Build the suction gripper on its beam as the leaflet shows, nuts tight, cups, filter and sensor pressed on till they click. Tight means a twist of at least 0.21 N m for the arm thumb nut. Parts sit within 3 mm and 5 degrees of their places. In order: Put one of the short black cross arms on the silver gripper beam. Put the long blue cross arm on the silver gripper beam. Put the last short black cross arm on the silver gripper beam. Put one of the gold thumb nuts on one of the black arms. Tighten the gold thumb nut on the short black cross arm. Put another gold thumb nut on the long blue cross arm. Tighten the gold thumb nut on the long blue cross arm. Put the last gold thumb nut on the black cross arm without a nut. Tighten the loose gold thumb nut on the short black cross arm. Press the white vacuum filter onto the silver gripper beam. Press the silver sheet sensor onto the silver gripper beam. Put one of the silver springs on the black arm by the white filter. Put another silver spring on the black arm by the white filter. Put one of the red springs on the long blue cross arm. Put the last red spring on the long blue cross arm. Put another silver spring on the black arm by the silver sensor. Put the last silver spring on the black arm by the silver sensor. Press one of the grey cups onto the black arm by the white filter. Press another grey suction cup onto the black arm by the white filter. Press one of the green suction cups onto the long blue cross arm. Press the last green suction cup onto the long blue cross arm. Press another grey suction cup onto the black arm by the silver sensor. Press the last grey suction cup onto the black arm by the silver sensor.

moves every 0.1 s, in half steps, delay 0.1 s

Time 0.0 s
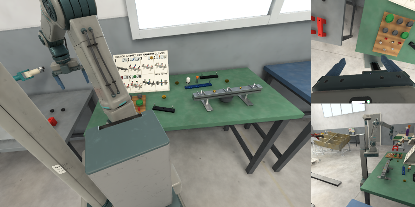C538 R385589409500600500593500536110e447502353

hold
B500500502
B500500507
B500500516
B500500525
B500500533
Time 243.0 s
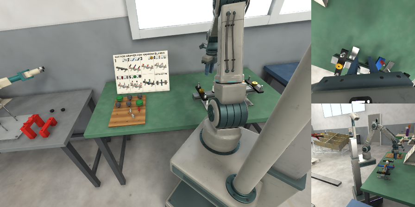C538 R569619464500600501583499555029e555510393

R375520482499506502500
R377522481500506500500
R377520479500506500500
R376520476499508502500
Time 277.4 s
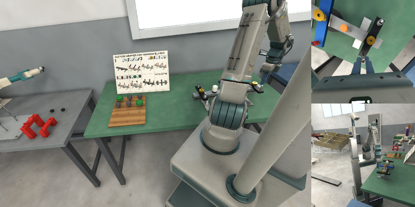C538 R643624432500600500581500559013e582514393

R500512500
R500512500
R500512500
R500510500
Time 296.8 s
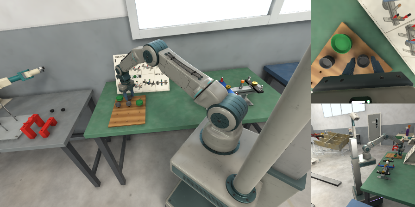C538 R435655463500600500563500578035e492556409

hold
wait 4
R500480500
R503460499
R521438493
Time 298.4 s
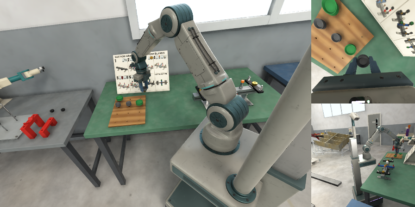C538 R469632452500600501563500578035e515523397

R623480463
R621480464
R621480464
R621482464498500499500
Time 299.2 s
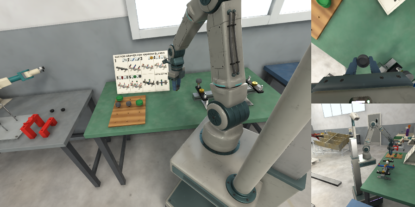C538 R521624436499600500563500578035e544504376

R617482467
R605486470
R587490474
R563502482
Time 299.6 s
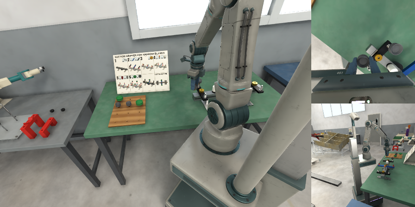C538 R546620429499600500563500578035e552501365

R538512490
R518510496
hold
R500500500
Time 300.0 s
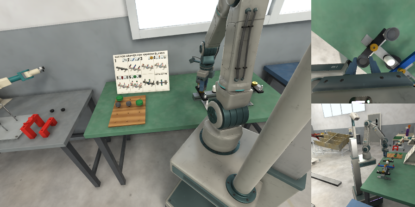C538 R555621426500600500563500578035e554501363

hold
hold
hold
hold
R504500497
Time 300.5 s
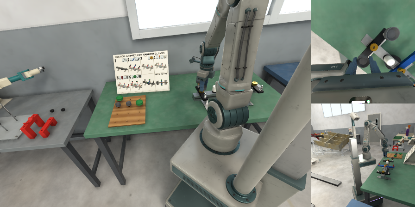C538 R555621426500600500563500578035e554501363

R509500496
R510500494
R510502494
R508502493
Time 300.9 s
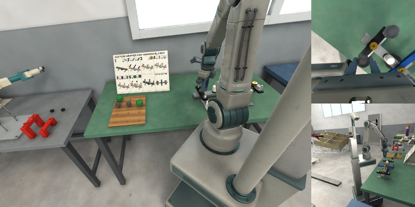C538 R556621425500600500563500578035e555501363

R508504493
R508504493
R506508496
R502510501
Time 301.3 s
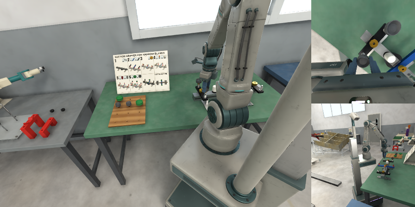C538 R558622424500600500563500578035e555501362

R499512502
R500512500
R500510500
R500514500
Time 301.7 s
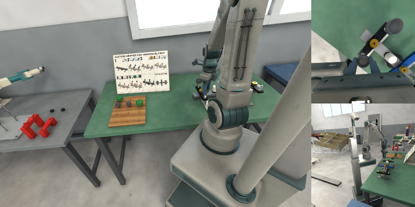C538 R559624424500600500563500578035e555501364

R499512502
R499512502
R499516502
R499500502
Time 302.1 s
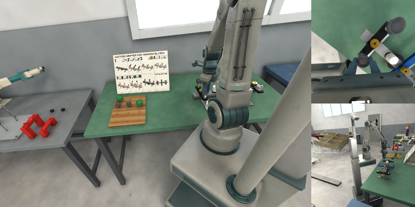C538 R559626423500600500563500578035e554501366

hold
hold
hold
hold
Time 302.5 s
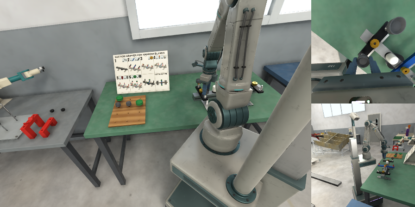C538 R559626423500600500563500578035e554501365

hold
R499498502
R499496502
hold
hold
hold
R500500500
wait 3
R500500500500500500528
hold
hold
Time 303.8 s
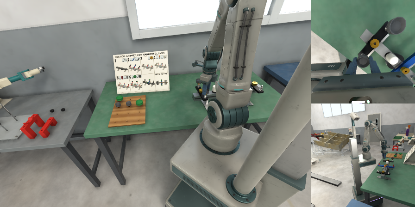C538 R559626423500600500563500578047e554501365

hold
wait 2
R500480500
R496458503
R482442504
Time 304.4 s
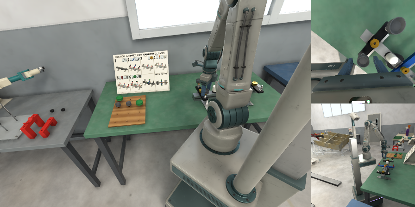C538 R559625424500600500563500578063e555501364

R462442508
R430462514
R400486521
R380506525
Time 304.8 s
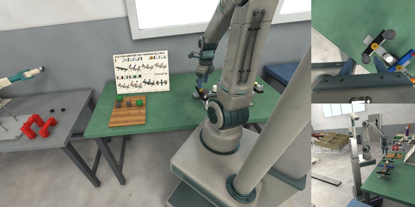C538 R550614425500600500563500578063e555500356

R376518525
R378526524
R378532524
R378534524
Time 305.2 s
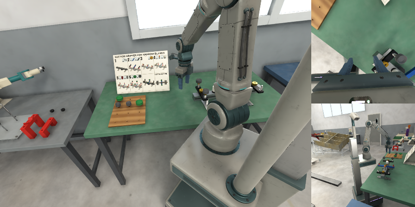C538 R528616430501600500563500578063e548502367

R378534524
R377534526
R377534526
R378534524
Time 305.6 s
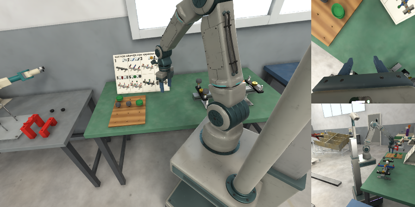C538 R498624436501600500563500578063e535507381

R378534524
R380536525
R387540524
R404544521
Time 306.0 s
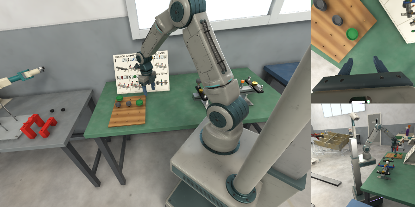C538 R472631441501600500563500578063e519517392

R424548518
R452544512
R477536506
R494520504
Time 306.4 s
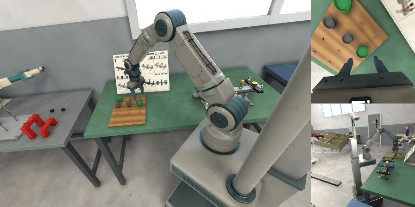C538 R455641444501600500563500578063e507529398

hold
hold
hold
hold
R500512500
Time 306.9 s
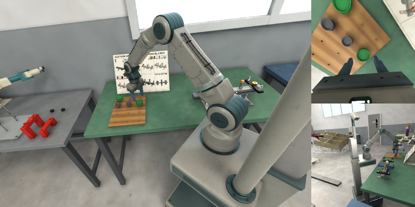C538 R454644445500600500563500578063e506530399

R500526500
R501540503
R502546501
R500542500
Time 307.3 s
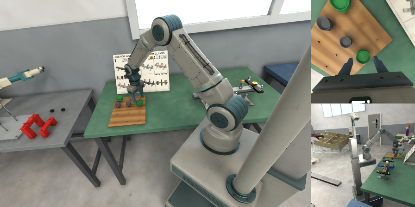C538 R454649445500600500563500578063e504533400

R500530500
R500514500
hold
hold
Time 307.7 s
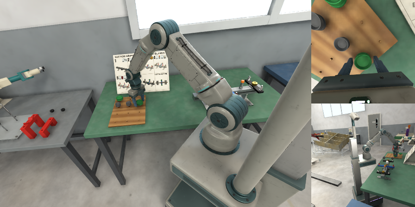C538 R454655445500600500563500578063e502536402

hold
R500500500500500500460
R500500500500500500460
R500500500500500500460
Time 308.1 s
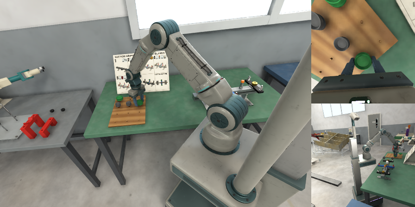C538 R454655445500600500563500578049e502536402

R500500500500500500490
R500500500500500500490
R500500500500500500490
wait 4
R500482500
R502462501
R517440506500498500500
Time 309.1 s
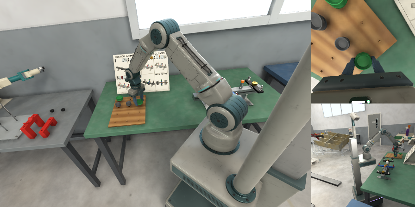C538 R454653445500600500563500578049e503535402

R537428516500496500500
R566428529500494500500
R590438538500492500500
R604450543498490499500
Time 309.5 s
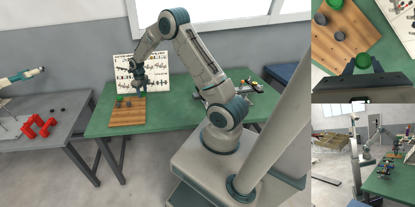C538 R465638449500600501560500580049e511527399

R607458540498488499500
R609466537500488500500
R613470534500488500500
R615472533501486498500
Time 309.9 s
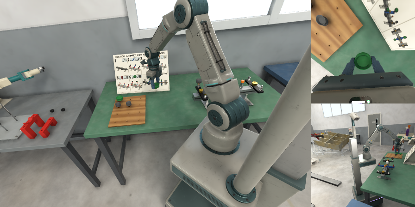C538 R488630458499600500553500585049e526519399

R614474530501486498500
R614474526498486499500
R615472524498486499500
R617472521500486500500
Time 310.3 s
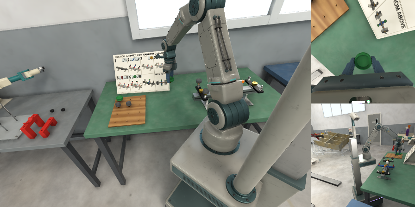C538 R513624464500600500544501590049e539515398

R617474516501486498500
R618472514501486498500
R617474512500486500500
R619474508500486500500
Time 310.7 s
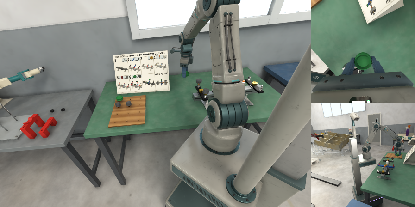C538 R538618467500600500534500594049e550512395

R619476504500486500500
R618478501498486499500
R619482499501488498500
R621492496501490498500
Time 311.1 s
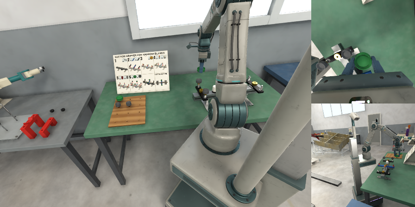C538 R564613468500600500523500597049e559510392

R616504491500490500500
R597522493498492499500
R574534495501494498500
R543538495501496498500
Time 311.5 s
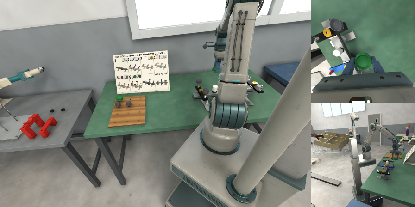C538 R585614467499600500518500598049e567511393

R520532496
R504520500
hold
hold
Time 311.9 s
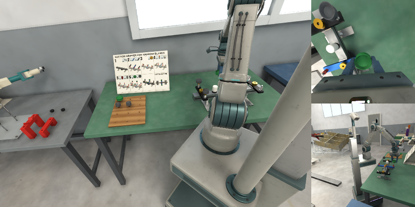C538 R591621466500600500516500599049e570513396

hold
R500500500
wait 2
R503500499
R507500499
R510500498
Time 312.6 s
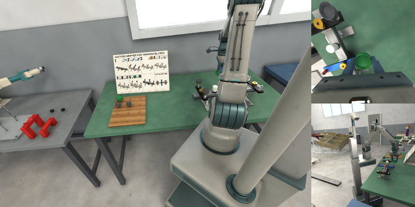C538 R591621466500600500516500599049e570513396

R511500496
R511500496
R513502497
R512502499
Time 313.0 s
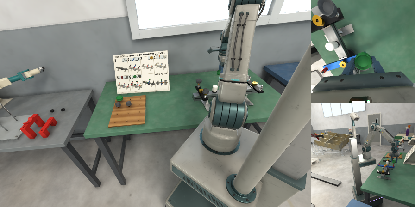C538 R593621466500600500516500599049e571513396

R512502499
R510502498
R510502498
R507506499
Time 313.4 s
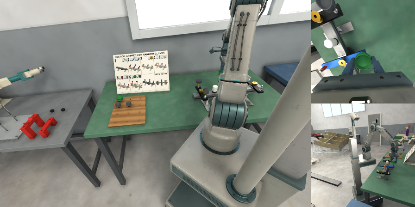C538 R596622465500600500516500599049e572514396

R503510499
R500512500
R500510500
R500510500
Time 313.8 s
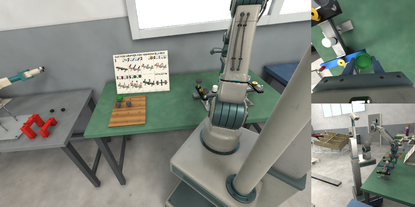C538 R597624465500600500516500599049e573514397

R500512500
R500514500
R500510500
R500512500
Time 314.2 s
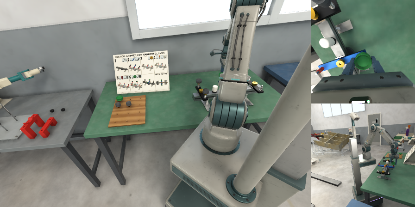C538 R597626465500600500516500599049e573515398

R500518500
R499500502500500500500
R500500500
hold
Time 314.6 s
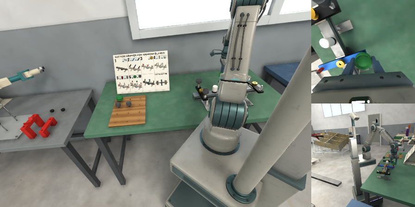C538 R597626465500600500516500599049e573515398

hold
hold
hold
R500498500
R500496500
hold
hold
hold
R500500500
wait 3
R500500500500500500514
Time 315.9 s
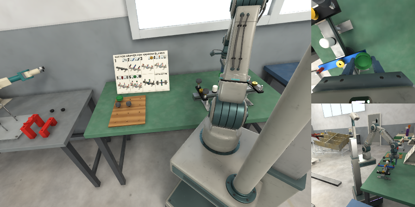C538 R597626465500600500516500599049e573515398

hold
hold
hold
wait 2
R500478500
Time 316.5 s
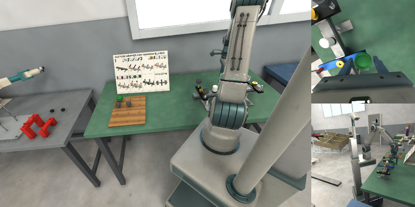C538 R597626465500600500516500599063e573515398

R496456500
R480440499
R458440499
R422454499500502500500
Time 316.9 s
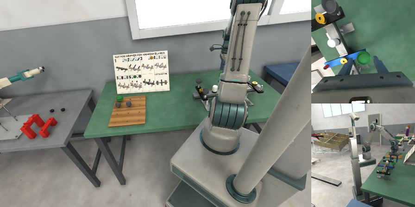C538 R594617465500600500516500599063e571513394

R392474497
R374494497500504500500
R369506497500504500500
R371514498500504500500
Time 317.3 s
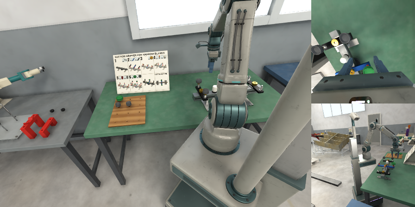C538 R571612465500600500518500598063e563509389

R372518496500506500500
R372520496499506502500
R371520498499506502500
R373520499500506500500
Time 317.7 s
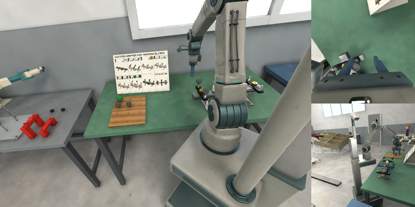C538 R543616464500600500522500598063e554509390

R372520496500506500500
R372520496501506503500
R371520498501506503500
R371520498500506500500
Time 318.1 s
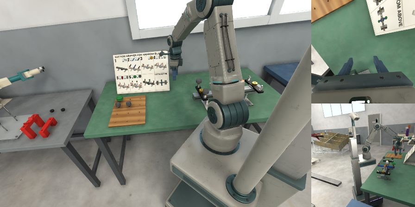C538 R515620464500600500527500596063e544512395

R372520496500506500500
R372520496500506500500
R374520497500506500500
R372520496502506501500
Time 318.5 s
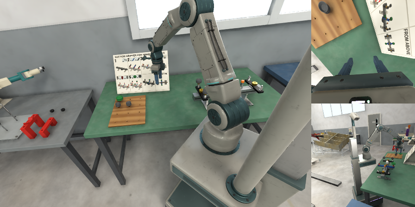C538 R487625463501600500531500595063e531518401

R372520496501506503500
R372520496499506502500
R373520499500506500500
R373520499502504501500
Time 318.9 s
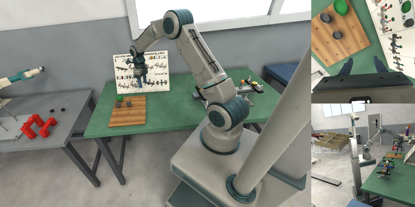C538 R460629463500600499536500593063e515529405

R372520496501504503500
R374524497501504503500
R378528497500504500500
R394534496500504500500
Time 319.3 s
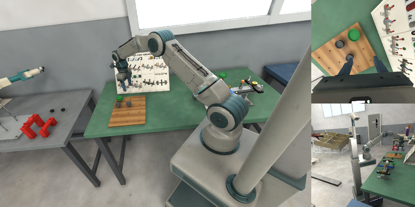C538 R432634462500600500539500592063e498545408

R416538498
R446538500
R472534502
R490520502502502501500
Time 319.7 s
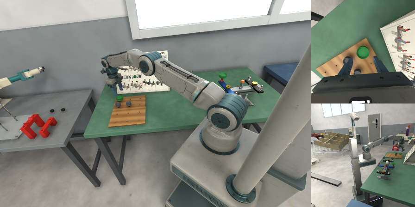C538 R417642461501600499540500592063e486567408

hold
hold
hold
hold
R499512502
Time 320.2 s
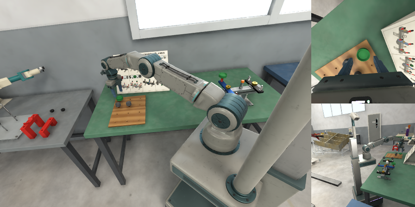C538 R416644462500600500541500591063e484570408

R499526502
R500542500
R500546500
R500540500
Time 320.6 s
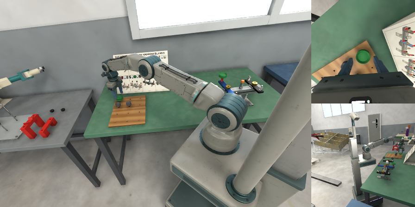C538 R416649462500600500541500591063e484573409

R500530500
R500514500
hold
hold
